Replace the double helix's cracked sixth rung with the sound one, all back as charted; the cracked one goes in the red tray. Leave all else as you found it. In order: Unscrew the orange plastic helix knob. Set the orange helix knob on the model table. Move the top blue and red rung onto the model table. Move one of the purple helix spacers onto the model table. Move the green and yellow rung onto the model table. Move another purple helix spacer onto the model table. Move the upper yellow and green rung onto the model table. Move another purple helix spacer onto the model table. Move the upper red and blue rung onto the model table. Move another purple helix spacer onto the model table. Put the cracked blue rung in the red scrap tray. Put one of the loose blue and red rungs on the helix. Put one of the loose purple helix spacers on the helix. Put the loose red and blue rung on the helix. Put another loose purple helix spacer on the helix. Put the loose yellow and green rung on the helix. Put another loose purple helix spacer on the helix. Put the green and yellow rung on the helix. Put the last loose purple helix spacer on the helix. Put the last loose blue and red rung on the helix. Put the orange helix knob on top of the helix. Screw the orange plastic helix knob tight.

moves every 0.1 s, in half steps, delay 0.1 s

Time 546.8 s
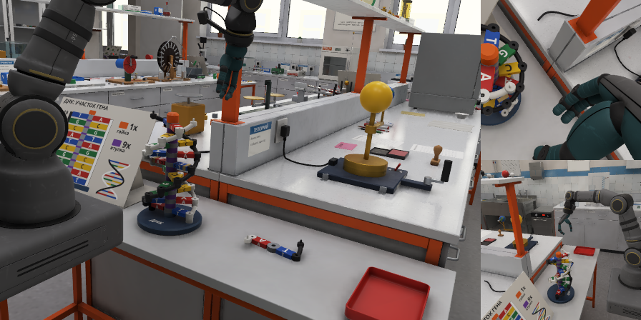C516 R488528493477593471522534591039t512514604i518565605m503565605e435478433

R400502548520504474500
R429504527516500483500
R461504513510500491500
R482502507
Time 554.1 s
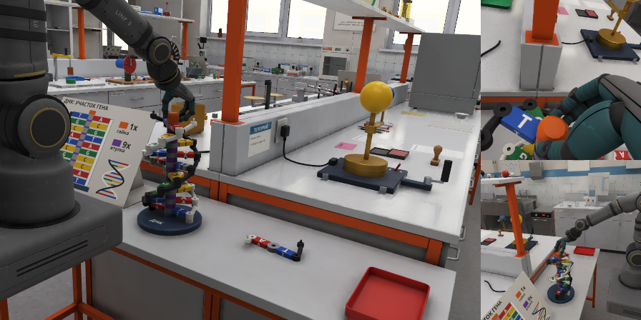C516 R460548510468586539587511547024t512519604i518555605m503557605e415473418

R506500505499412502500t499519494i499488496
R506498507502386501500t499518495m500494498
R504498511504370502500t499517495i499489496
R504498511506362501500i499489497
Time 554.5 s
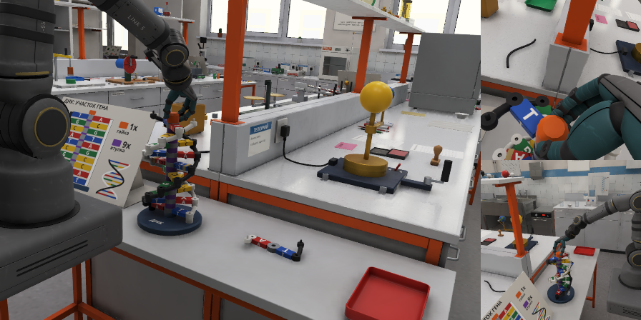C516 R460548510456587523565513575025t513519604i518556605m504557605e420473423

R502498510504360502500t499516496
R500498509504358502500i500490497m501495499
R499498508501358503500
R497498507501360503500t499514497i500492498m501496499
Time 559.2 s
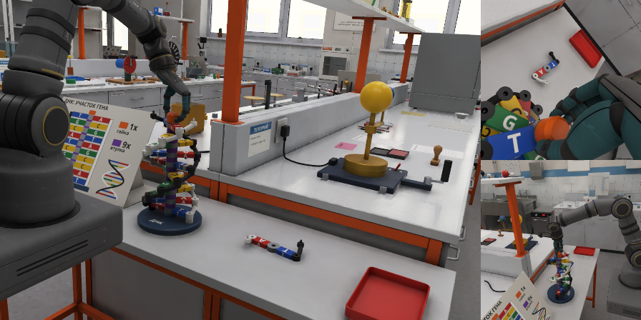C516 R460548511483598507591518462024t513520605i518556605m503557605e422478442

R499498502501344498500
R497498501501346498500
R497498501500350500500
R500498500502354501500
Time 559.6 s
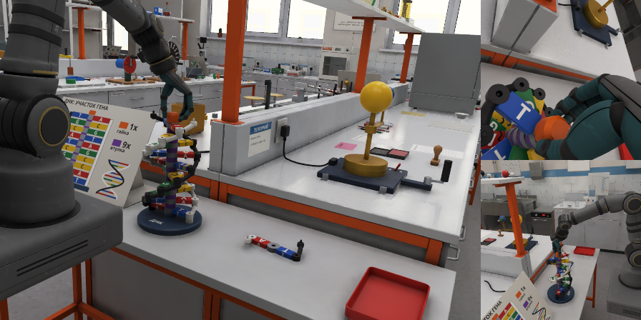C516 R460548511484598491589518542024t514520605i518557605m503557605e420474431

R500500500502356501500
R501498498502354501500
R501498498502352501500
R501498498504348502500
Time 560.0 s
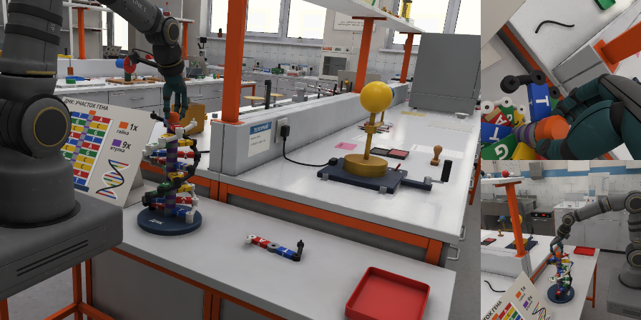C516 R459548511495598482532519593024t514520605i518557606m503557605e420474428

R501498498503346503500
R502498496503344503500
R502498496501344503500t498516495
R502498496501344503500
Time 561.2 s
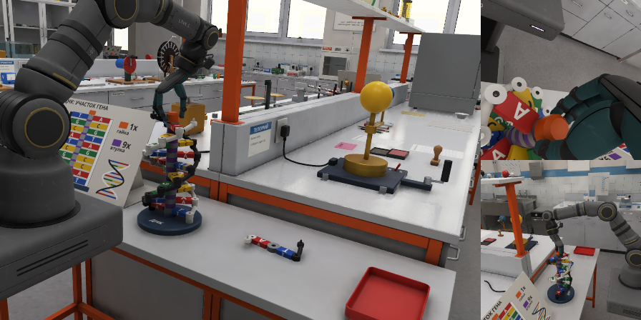C516 R460547510517598507407518468028t515519605i518560606m503559605e439486450

R501500503500590500500t499494500i500507499m500507500
R499500502500622500500t499496500i499507499m500505500
R501498503500642500500i499503500
R501498503501652503500t499500500
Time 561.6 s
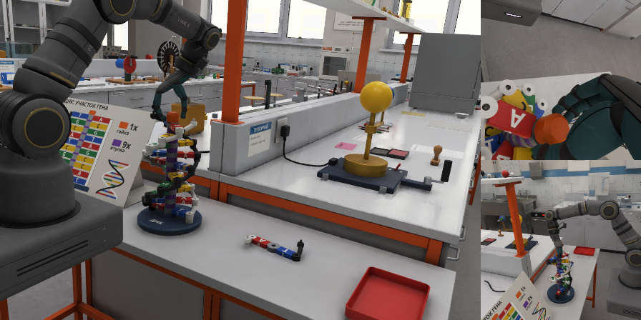C516 R460548510518598500402518502039t514514605i518565605m503565605e437484447

R503498503501654503500t499500500
R503498503502656501500
R505498502502656501500
R504498502502656501500
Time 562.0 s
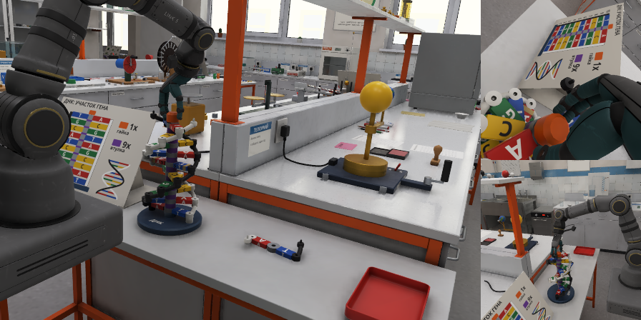C516 R460548510512598486435519574040t513513605i517566606m503566605e430477438

R505498502502652501500
R505498502503648499500
R505498502503644499500
R504498502503640499500
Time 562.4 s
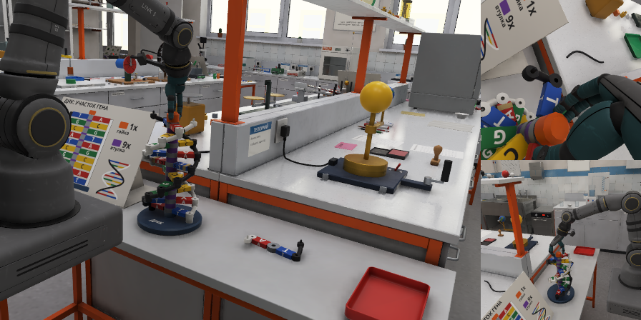C516 R460548510498598481512519597040t513513605i517566606m503566605e422474429

R504498502503642499500
R506498501501646498500
R506498501500652496500
R507496499500654496500
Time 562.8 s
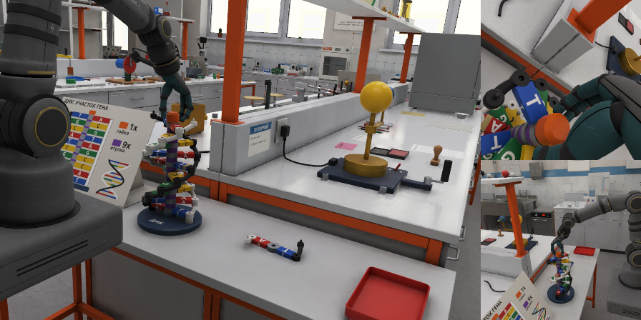C516 R459548510484598488576520562040t513513605i517566606m503566605e419474428

R507496499498656495500
R506498496497658497500
R504500495497658497500
R502500495496656498500
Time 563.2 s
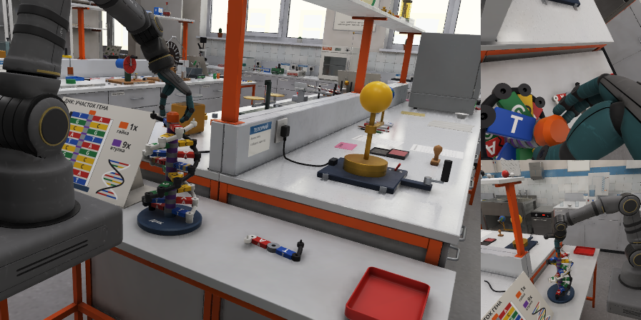C516 R460547511481598503597519485040t513513605i517566606m503566605e421476438

R500500496498650499500t500505500i500494500m500495500
R500500496498634499500
R497500497498606499500t500505500i500493500m500495500
R498500499498568499500t500505500i500493500m500494500
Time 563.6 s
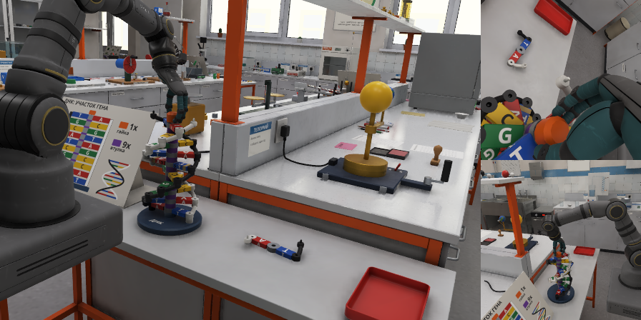C516 R460547510489598515555519419033t513516605i517562606m503562605e424482450

Ri500493500m500494500
Rt500499500i500498500m500494500
Rt501505499i500495498m500499499
R500500500t501512497i500491497m501498498
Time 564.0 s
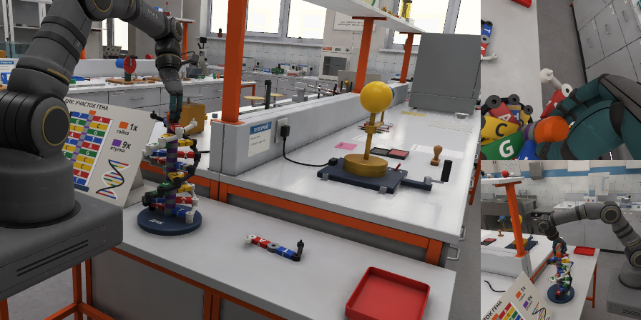C516 R460547510495598517529518406027t512518605i518558606m503558606e425484454

Rt502519495i500487496m501496497
Rm501495498
hold
Rm500495499
Rt501512497i499490497m500496499
Rt501511498i499491498
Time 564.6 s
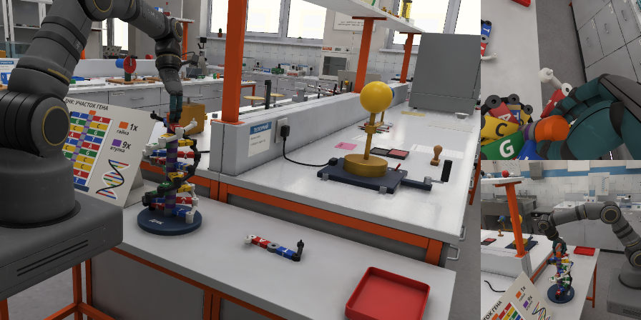C516 R460548510495598517529518406025t513519604i518557606m504558605e425484454

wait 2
R502498501500468500500
R504498502500432500500
R504498502500394500500
R503498503500370500500
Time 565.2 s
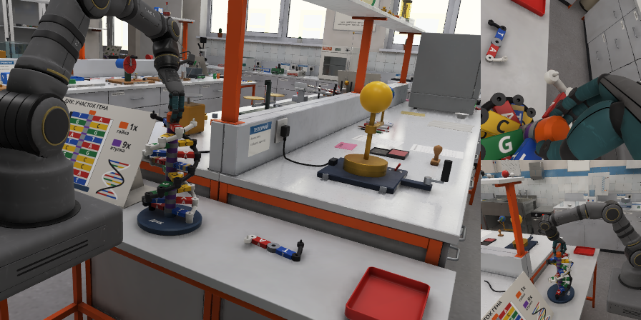C516 R460548510491598515547518413025t513519605i518557606m504558605e425483453

R503498503500354500500
R501498503500348500500
R501498503500344500500t501514497i499490497
R499498502500344500500t501516496i499489497m500496499
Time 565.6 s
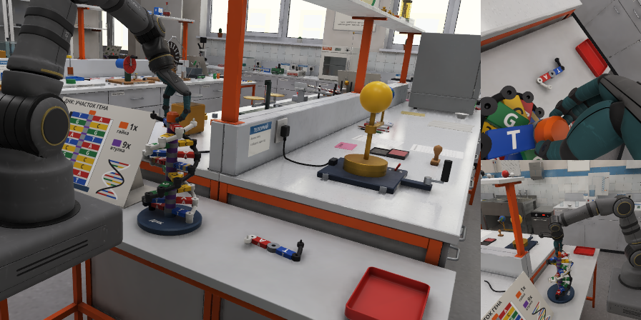C516 R460548511483598505594518471025t514519605i518556606m504557605e422478442

R499498502500344500500t500518495i499488496
R499498502500346500500
R498498499501350498500t500517495
R500498500503354499500m500495498
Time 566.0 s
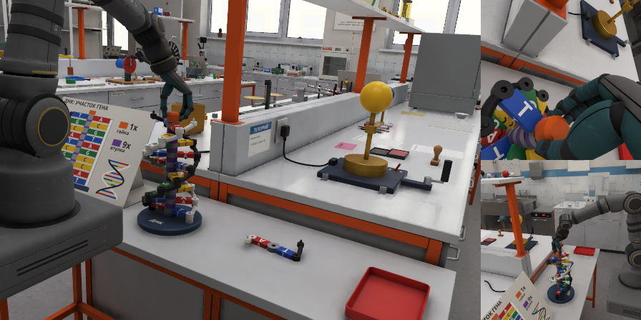C516 R460548511484598489584519551025t514520604i518557605m503558605e420474431

R501498498503358499500
R501498498502358501500
R501498498502356501500
R501498498501352503500
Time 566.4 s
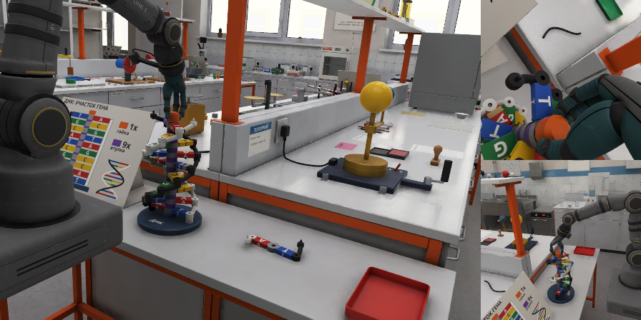C516 R459547510497598481524519595025t514520604i518557606m503558605e420474428

R501498498501348503500
R501498498503344503500t499515496i499486496
R503498497502344505500
R503498497500344504500
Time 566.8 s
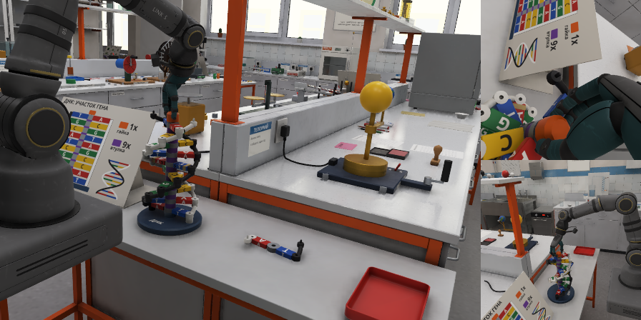C516 R459547510512598485447519582025t514520604i518557605m503558605e426476434

R503498497500344504500
R503498497499344502500t498515496i500487497
R505498498499354502500t499507499i500494499m500498500
R505498498499370502500t500499500i499500500m500501500
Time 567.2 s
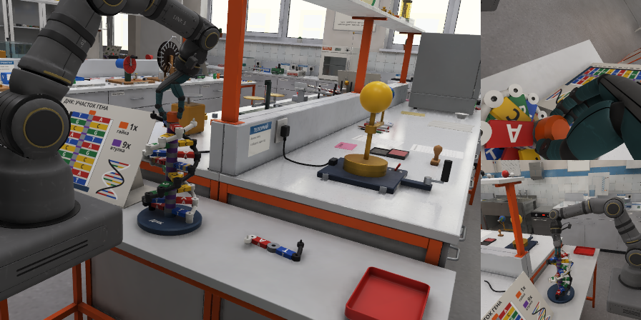C516 R459547510519598498403519515025t514520604i518557606m503558605e435481444

R504498500499404502500i499501500
Rt500498500i500501500m500502500
R502500501497494501500t500498500i500501500m500502500
R500500500497542501500t500497500i500502500m500503500
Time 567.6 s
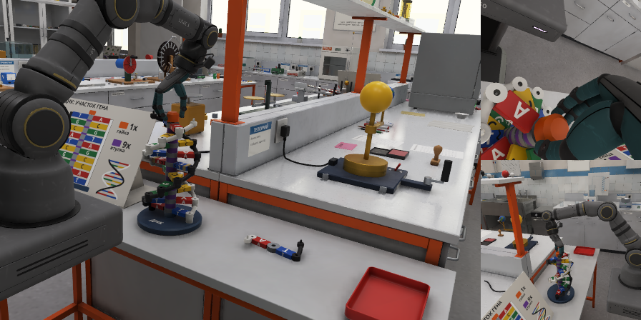C516 R460547510517598507408518467029t515518605i517560606m503560605e439486450

R500500500500586500500t499495500i500506499m500505500
R499498502500620500500i500506499
R501498503500640500500i500503499
R503498503499650502500t499499500m501501500
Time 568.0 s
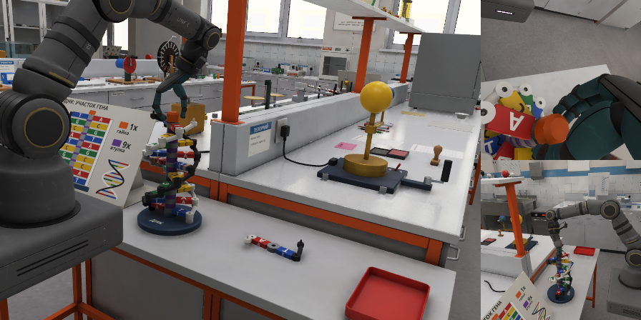C516 R460547510519598499402519510039t514514605i517566605m503564605e437484447

R503498503501654503500i500499500
R503498503502656501500t499500500
R504498502502656501500
R504498502502656501500
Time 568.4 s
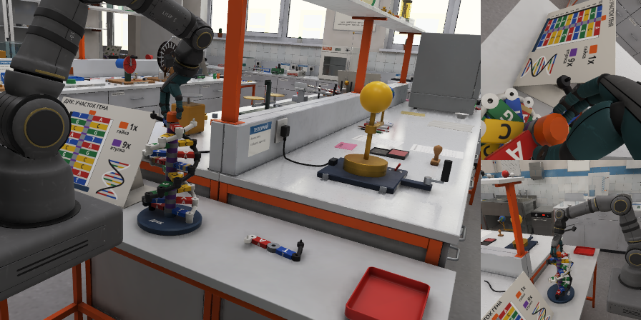C516 R460547510511598485442519579039t513513605i517565605m504565605e430478438

R504498502502652501500
R505498502503648499500
R505498502503644499500
R505498502503642499500
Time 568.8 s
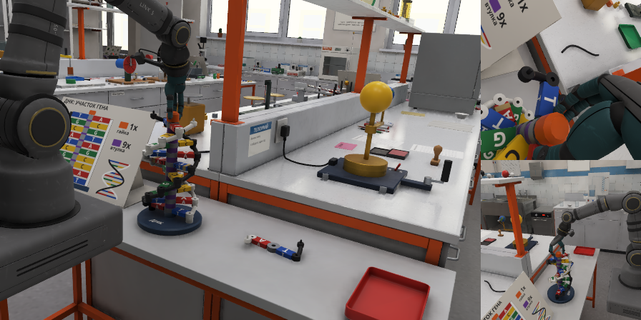C516 R460547510497598481519519596039t513513605i517565605m504565605e422474429

R505498502503644499500
R505498502501648498500
R506498501500652496500
R507498499500654496500
